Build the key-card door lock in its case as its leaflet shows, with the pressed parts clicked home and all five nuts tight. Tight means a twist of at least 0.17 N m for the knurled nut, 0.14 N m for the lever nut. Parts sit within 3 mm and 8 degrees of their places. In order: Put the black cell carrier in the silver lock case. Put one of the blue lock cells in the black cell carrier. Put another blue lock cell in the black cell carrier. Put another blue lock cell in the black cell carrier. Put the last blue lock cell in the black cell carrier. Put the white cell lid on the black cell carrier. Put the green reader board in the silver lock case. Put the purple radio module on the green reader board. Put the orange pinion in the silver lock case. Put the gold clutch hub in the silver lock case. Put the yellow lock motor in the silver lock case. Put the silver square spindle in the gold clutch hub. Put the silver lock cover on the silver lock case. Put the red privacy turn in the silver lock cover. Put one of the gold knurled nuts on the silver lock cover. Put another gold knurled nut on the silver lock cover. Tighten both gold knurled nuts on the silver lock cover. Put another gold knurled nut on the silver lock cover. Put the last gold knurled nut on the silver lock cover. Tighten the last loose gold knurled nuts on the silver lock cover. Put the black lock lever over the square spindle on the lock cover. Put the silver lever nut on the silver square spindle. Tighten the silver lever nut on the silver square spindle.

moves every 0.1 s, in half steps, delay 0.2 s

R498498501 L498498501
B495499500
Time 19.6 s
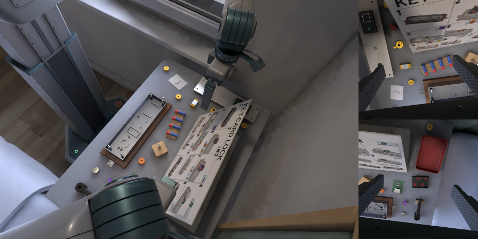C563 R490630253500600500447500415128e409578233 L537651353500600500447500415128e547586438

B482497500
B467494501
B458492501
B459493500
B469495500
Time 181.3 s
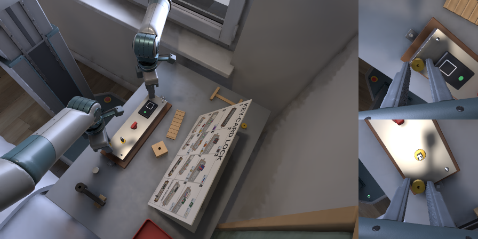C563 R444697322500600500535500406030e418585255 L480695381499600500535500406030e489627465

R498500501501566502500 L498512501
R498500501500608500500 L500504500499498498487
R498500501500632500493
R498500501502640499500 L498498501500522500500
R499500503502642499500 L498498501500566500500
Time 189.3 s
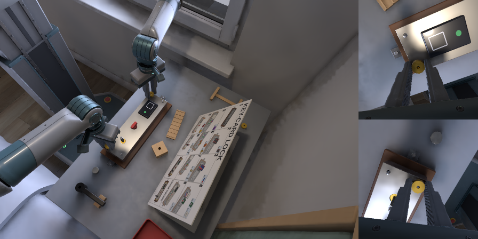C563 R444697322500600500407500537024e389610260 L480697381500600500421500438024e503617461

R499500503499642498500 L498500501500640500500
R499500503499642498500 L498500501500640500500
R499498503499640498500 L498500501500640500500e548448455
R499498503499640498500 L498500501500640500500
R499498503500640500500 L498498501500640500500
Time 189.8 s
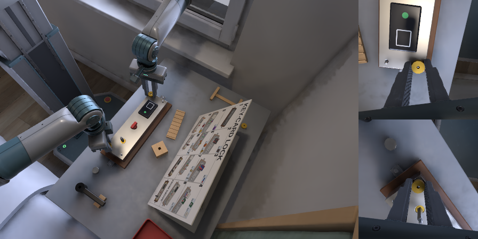C563 R443697322499600500488500599024e378621269 L480697381500600500408500539024e515606454

R499498503500642500500 L498498501500638500500
R499498503500642500500 L498498501500638500500
R499498503500642500500 L498498501500640500500e536440435
R499498503500642500500 L498498501500640500500
R499498503500642500500 L498498501500640500500
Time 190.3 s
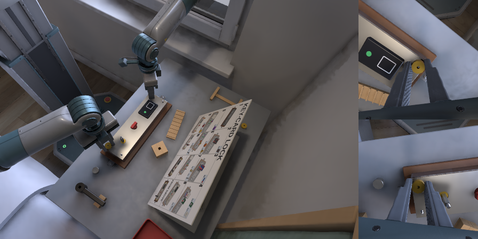C563 R443697322500600500581500559024e368632283 L480697381500600500489500599024e524594444

R499498503500642500500 L498498501500640500500
R498498501500620500500 L498498501500640500500
R498498501500576500500 L498498501500640500500
L498498501500640500500e507432401
L498498501500640500500
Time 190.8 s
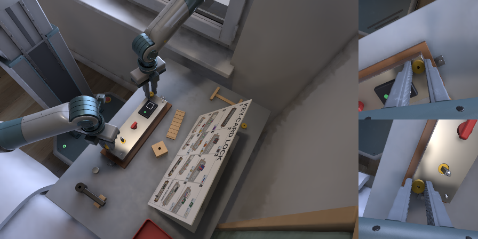C563 R443698322500600500593500464024e361641304 L480697381500600500582500558024e530581428

L498498501500618500500
L498498501500574500500
hold
hold
hold
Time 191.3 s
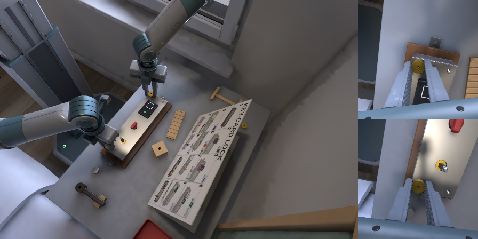C563 R443698322500600500590500457024e360642308 L480697381499600500597501478024e530568409

hold
R499498503500452500515 L498490501500500500515e502496503
R499498503500406500506 L498482501500492500506e506504526
R499498503500376500500 L498482501500456500500e508526560
R499498498500372500500 L498490501500416500500e506548585
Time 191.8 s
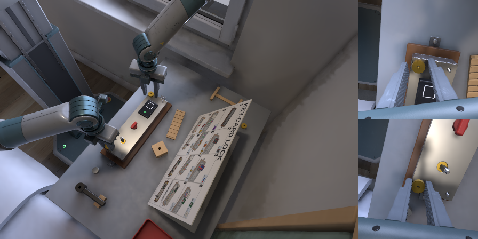C563 R443698322500600500595500470036e361642306 L480697381499600500597501476039e530567409

R497500499500368500500 L499498503500384500500
R498500501500364500500 L501500502499368498500
R498498501500362500500 L499500503501362497500
R497498499503362501500 L499498503502362499500
R497498499503362501500 L501498502500362500500
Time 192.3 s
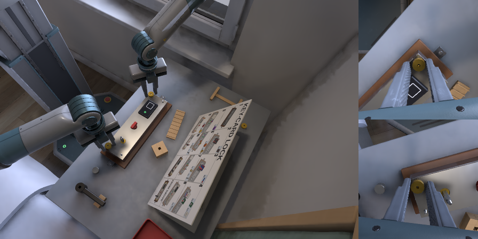C563 R444698322500600499577500564030e367633286 L480695381500600500589500546030e531577425

R497498499503360501500 L501498502499360498500
R498498501500360500500 L498500501499360498500
R498498501500360500500 L498500501499360498500
R498498501501360502500 L498500501499360498500
R498498501501360502500 L499500503499360498500e463552547
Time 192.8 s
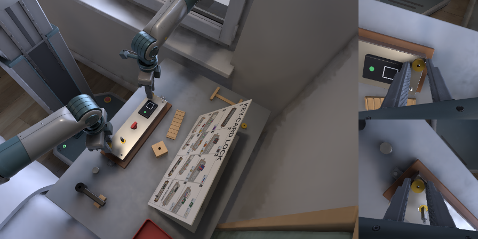C563 R444698322500600499481501598030e377622270 L480695381499600500503500600030e526591442

R498498501503362501500 L498500501500360500500
R497498499503362501500 L498498501500360500500
R497498499501362502500 L500498500502360499500
R498498501500360500500 L498498501501362497500
R498498501500360500500 L498500501501362497500e453550530
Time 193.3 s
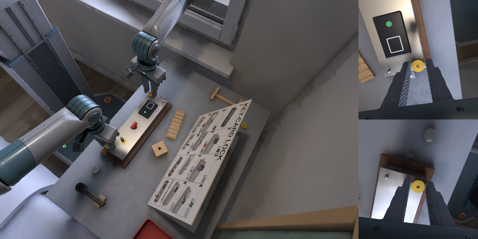C563 R443698322500600500405500532030e388611261 L480695381499600500414499551030e517603453

R498498501501360502500 L498500501499360498500
R500498500501360502500 L498500501499360498500
R500498500501360502500e568440485 L498500501500360500500
R498498501500366500500 L498498501500368500500
R497498499500376500500 L498498501500374500500e454536516
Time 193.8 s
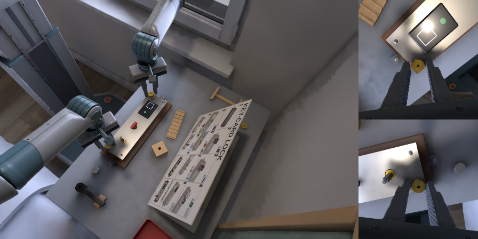C563 R444698322500600500426500432030e400600256 L480695381500600500414500450030e506614460

R497498499500378500500 L499500503499376498500e458532511
R498498501500372500500 L498500501501372497500
R498498501500388500500 L498500501501366497500
R498498501498428501500 L498498501500362500500e427548506
R497498499498468501487 L499502503500382500500
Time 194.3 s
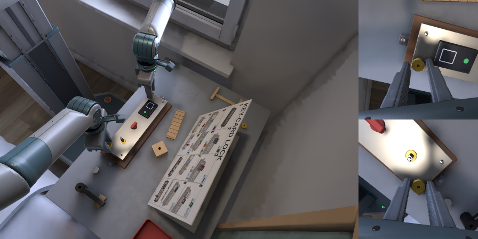C563 R444698322501600500515500401030e413589254 L480695381500600500494500400030e495623464

R498498501 L498510501499426498500
R497500502501520502500 L498516501
R497500502501568502500
R497500502501610502493e446544495 L500504500500500500487
R497500502500632500500
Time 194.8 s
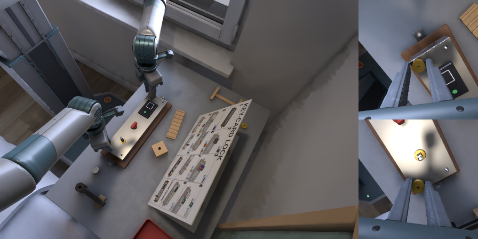C563 R444697322500600500530500404024e418585255 L480697381500600500555500416030e482631466

R497500502500640500500 L497498499500522500500
R499500503500642500500 L498498501500566500500
R499500503502644499500 L498498501500608500500e568460490
R499500503502644499500 L498498501500632500492
R499500503502644499500 L498498501500640500500
